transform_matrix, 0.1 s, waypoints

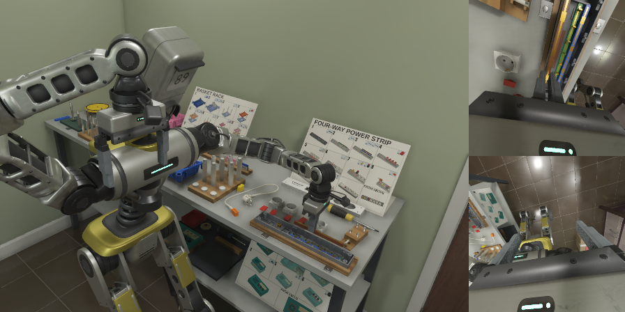R 283 -192 471, 0 0 -100, 0 -100 0, 110. L 408 391 66, 0 0 -100, 4 -100 0, 6. Base. Camera 775 -522 793, -55 70 -45, 77 64 5
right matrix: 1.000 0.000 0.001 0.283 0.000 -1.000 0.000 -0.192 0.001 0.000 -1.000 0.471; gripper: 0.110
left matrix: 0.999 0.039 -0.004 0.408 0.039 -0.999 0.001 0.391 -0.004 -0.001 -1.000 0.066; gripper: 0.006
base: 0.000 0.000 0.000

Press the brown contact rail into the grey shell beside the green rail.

right matrix: 1.000 0.000 0.001 0.282 0.000 -1.000 0.000 -0.192 0.001 0.000 -1.000 0.471
left matrix: 1.000 0.031 -0.002 0.417 0.031 -1.000 0.003 0.380 -0.002 -0.003 -1.000 0.064; gripper: 0.001
